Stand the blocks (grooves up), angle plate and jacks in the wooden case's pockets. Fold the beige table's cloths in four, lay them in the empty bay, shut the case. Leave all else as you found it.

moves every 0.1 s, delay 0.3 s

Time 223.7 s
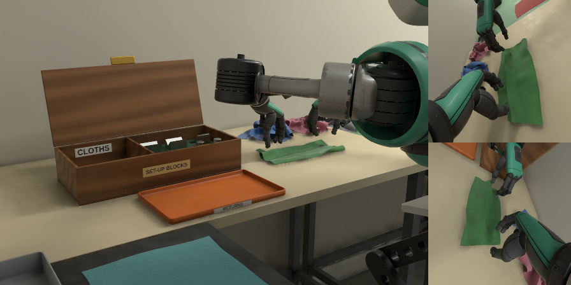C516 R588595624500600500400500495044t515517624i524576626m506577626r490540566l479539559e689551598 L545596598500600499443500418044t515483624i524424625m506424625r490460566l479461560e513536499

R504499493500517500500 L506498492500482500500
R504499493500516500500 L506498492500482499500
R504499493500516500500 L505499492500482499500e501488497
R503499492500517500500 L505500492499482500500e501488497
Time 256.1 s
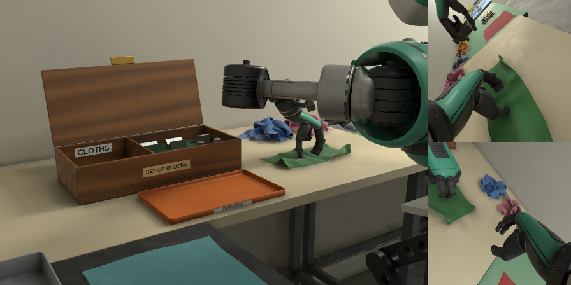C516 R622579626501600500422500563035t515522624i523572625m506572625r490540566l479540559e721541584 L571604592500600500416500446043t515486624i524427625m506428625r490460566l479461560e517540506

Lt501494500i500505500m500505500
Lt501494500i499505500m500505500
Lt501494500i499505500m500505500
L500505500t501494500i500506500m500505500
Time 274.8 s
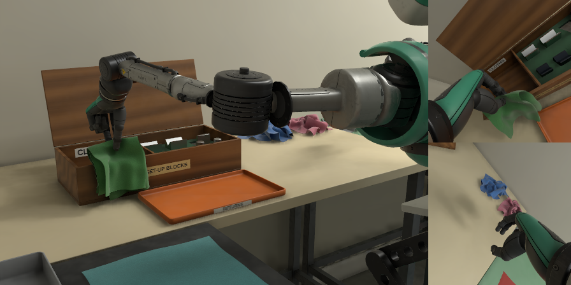C516 R622579626501600500422501563035t515522624i523572625m506572625r490540566l479540559e721541584 L442576524500600500552500415000t513466624i524453625m506450626r490457555l478458551e512536443

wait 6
L499500501
L498501503
L497503507
L495504510
L492506513
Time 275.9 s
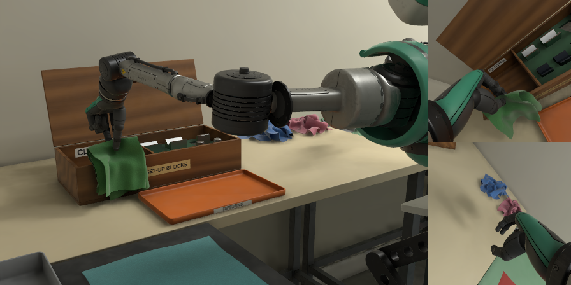C516 R622579626501600500422501563035t515522624i523572625m506572625r490540566l479540559e721541584 L442576525500600500552500415000t513466624i524453625m506450626r490457555l478458551e512536443

L490507516
L490509517
L490509517
L490511516
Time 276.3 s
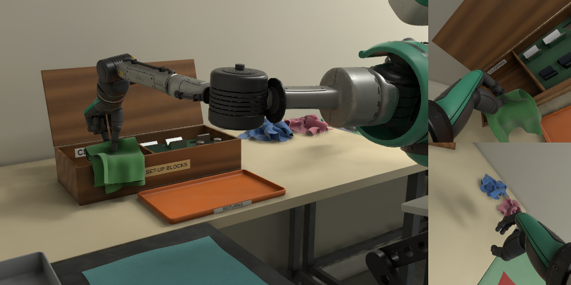C516 R622579626501600500422500563035t515522624i523572625m506572625r490540566l479540559e721541584 L440578529500600500552500415000t513466624i524453625m506450626r490457555l478458551e511535447

L490512515
L491514514
L492514514
L492514513
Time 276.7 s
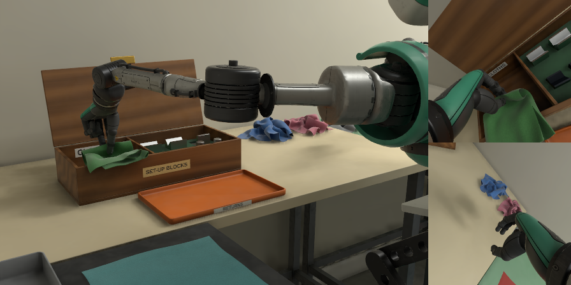C516 R622579626501600500422501563035t515522624i523572625m506572625r490540566l479540559e721541584 L436582536501600500552500415000t513466624i524453625m506450626r490457555l478458551e508534456

L492515513
L492515513
L492515513
L493512511
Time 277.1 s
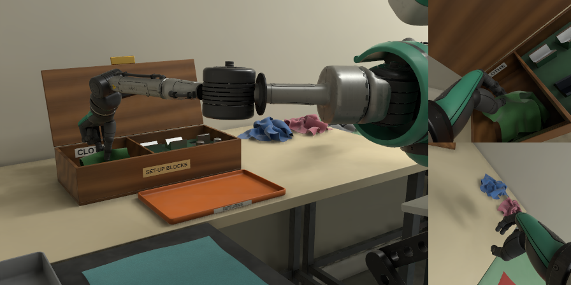C516 R622579626501600500422501563035t515522624i523572625m506572625r490540566l479540559e721541584 L432588541501600500552500415000t513466624i524453625m506450626r490457555l478458551e507536465

L494510509
L496507506
L498504504
hold
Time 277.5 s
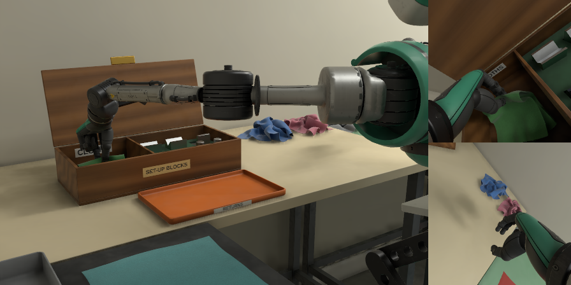C516 R622579626501600500422501563035t515522624i523572625m506572625r490540566l479540559e721541584 L429594546501600500552500414000t513466624i524453625m506450626r490457555l478458551e507538474

L499500500
hold
hold
hold
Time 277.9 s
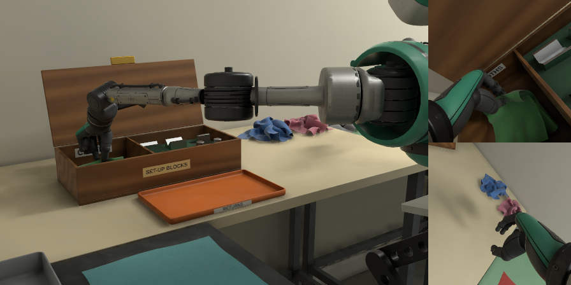C516 R622579626501600500422501563035t515522624i523572625m506572625r490540566l479540559e721541584 L429595548501600501552500415000t513466624i524453625m506450626r490457555l478458551e508540479

hold
L500501500t506464483
L500502500t505473489i497509496m499511492r500501502l500501501
L500503500t503492497i500492500m500495497r500501504l501502505
L500503500t502507500i500483500m501483499r500502508l501503506
Lt502510501i500480501m503482500r500501505l501502507
Lt501513502i499483500m502485501
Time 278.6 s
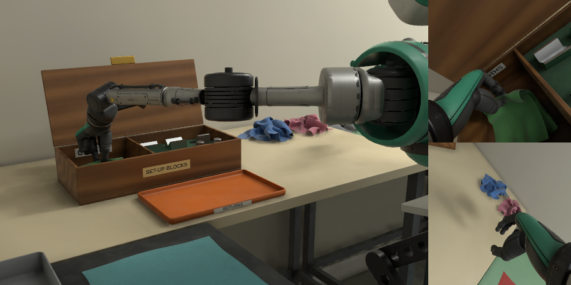C516 R622579626501600500422501563035t515522624i523572625m506572625r490540566l479540559e721541584 L428596548500600501552500415000t513466624i524453625m505450626r490457556l478458551e508540479

Lt500506500i500493500m501495500r500500502
Lt500501500i500499500
Lm500502500r500500502
Li500501500r500500502
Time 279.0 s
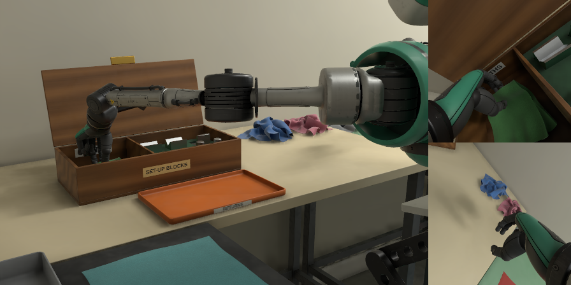C516 R622579626501600500422501563035t515522624i523572625m506572625r490540566l479540559e721541584 L428597548500600501552500415026t515473624i524433626m506432625r490459563l479461558e508541479

hold
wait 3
L500499499501500501500
L500498500502500502500
L500496500503500502500
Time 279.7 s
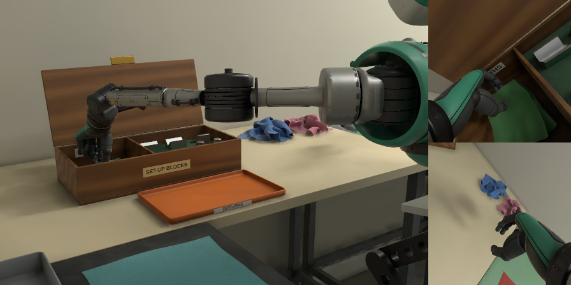C516 R622579626501600500422501563035t515522624i523572625m506572625r490540566l479540559e721541584 L428597548500600501552500415027t515474624i524432625m507432625r490459566l479461559e508541479

L500495500504500502500
L500494500505500503500
L499494500506499503500
L499494501506500503500
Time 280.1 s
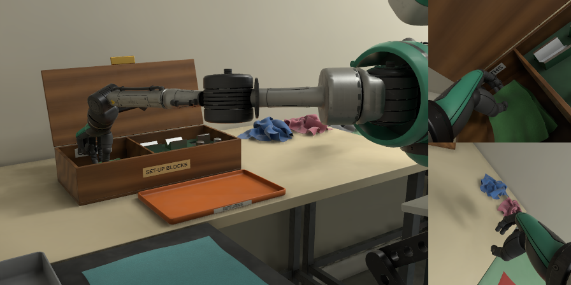C516 R622579626501600500422501563035t515522624i523572625m506572625r490540566l479540559e721541584 L428596548498600503552504415027t515474624i524432625m507432625r490459566l479461559e508540476

L499494501506500503500
L499494502505500504500e500497489
L499494502505500504500e500497490
L499494502506500504500
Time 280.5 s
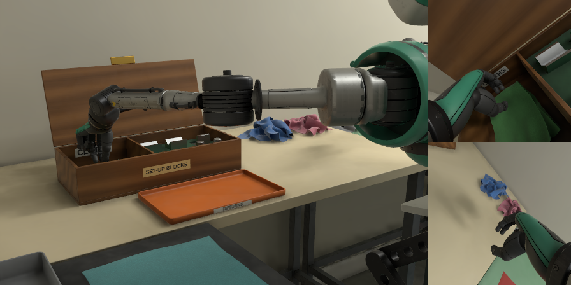C516 R622579626501600500422501563035t515522624i523572625m506572625r490540566l479540559e721541584 L428594549494599511552513415027t515474624i524432625m507432625r490459566l479461559e507540471

L498494502506500503500
L498494503505500503500
L499492503505500503500
L499490502504500502500
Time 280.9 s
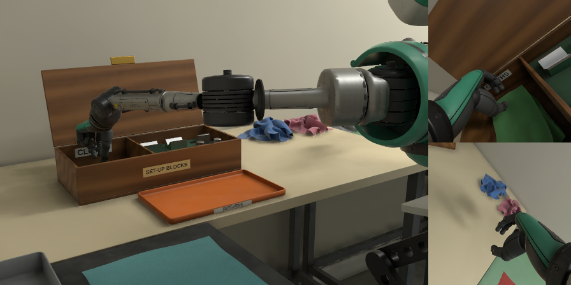C516 R622579626501600500422501563035t515522624i523572625m506572625r490540566l479540559e721541584 L427591550489598519551522417027t515474624i524432625m507432625r490459566l479461559e507540467

L500487500503500501500
L500483499
L501482498
L502482498
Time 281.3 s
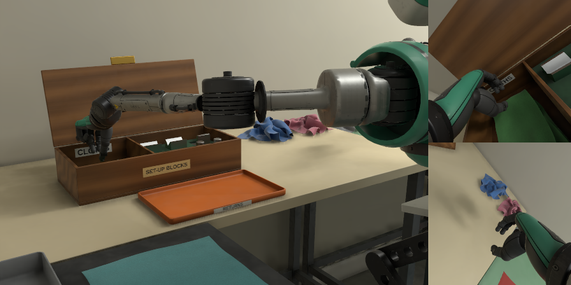C516 R622579626501600500422501563035t515522624i523572625m506572625r490540566l479540559e721541584 L426588551486596524550528418027t515474624i524432625m507432625r490459566l479461559e507540464

L504483497498500499500
L506483495497500498500
L507485493496500498500
L509486492495500497500
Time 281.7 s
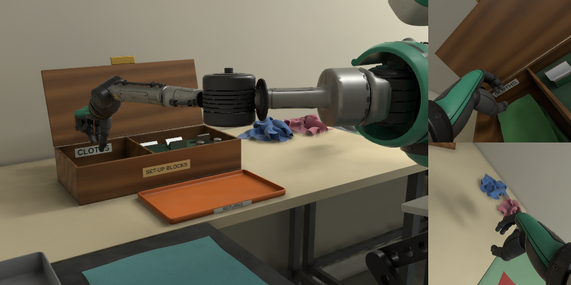C516 R622579626501600500422501563035t515522624i523572625m506572625r490540566l479540559e721541584 L427581550485596525550529418027t515474624i524432625m507432625r490459566l479461559e507538463

L510487492495500496500
L510487492495500496500
L508489492495500497500
L507491494496501498500
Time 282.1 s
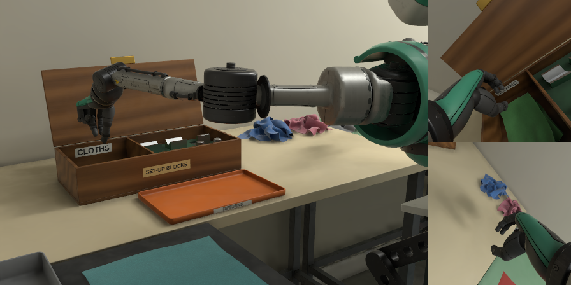C516 R622579626501600500422501563035t515522624i523572625m506572625r490540566l479540559e721541584 L430575547488597519551522417027t515474624i524432625m507432625r490459566l479461559e508536460

L505494496497501498500
L503496498
hold
hold
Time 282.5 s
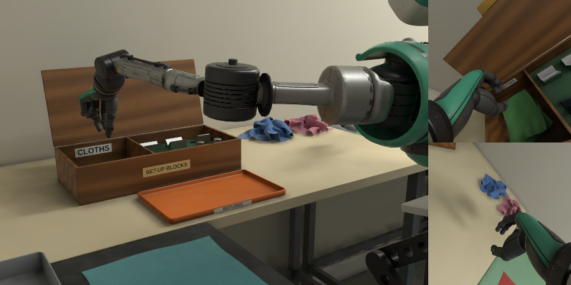C516 R622579626501600500422501563035t515522624i523572625m506572625r490540566l479540559e721541584 L433571544492599513551516416027t515474624i524432625m507432625r490459566l479461559e508534458

hold
L503499501t500502500i500499500m500498500
L507499502
L514498504499502500500t500501500
L520498506499503500500e501496492
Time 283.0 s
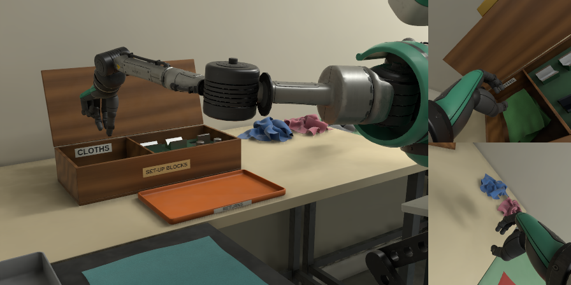C516 R622579626501600500422501563035t515522624i523572625m506572625r490540566l479540559e721541584 L434571544493599512551514415027t515474624i524432625m507432625r490459566l479461559e508534458

L528496509499504499500
L535496512499505499500
L543496515498507499500
L548495517498508499500
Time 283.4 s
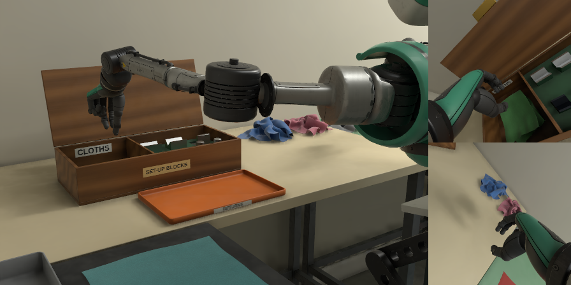C516 R622579626501600500422501563035t515522624i523572625m506572625r490540566l479540559e721541584 L438570545493599512550514414030t515476624i524431625m507430625r490459566l479461559e509533456

L550495520498509498500
L550496522498509498500
L549497525498511499500
L548498526499512499500e498495509
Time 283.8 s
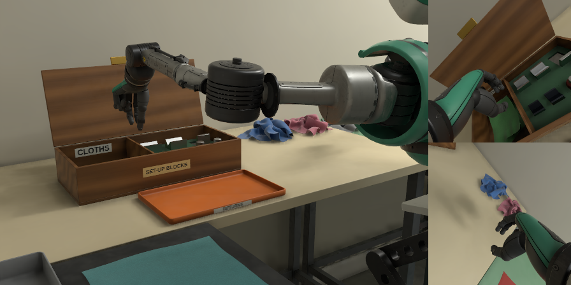C516 R622579626501600500422501563035t515522624i523572625m506572625r490540566l479540559e721541584 L455568551495599510542512410030t515476624i524431625m507430625r490459566l479461559e509533452

L547501528499514499500e497493513
L546501531499515499500
L545502532499515500500
L545500533499515500500
